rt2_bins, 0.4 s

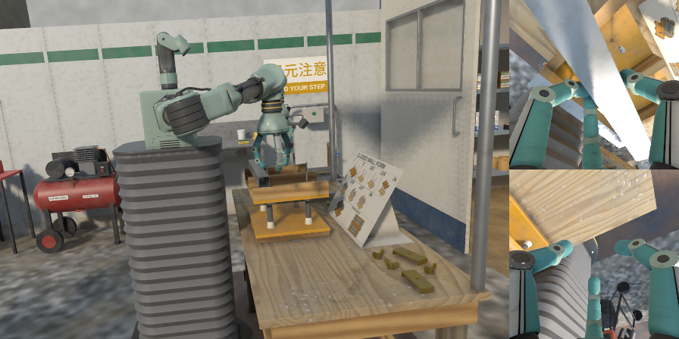R 351 -424 313, 0 0 -100, -82 -57 0, 60, tips 0 -38 146, 32 19 147, -33 19 146. L 452 118 312, 1 0 -100, 98 -18 1, 25, tips 0 42 147, 10 -7 142, -1 -7 145. Base. Camera 195 -1529 537, 8 97 -21, 99 -10 -7

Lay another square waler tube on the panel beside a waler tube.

0 128 128 128 128 128 128 149 128 128 128 128 128 128 128 128 128 101 65 117 127 128 156 237 128 128 128 128 128 128 128 128 128 128 128 128
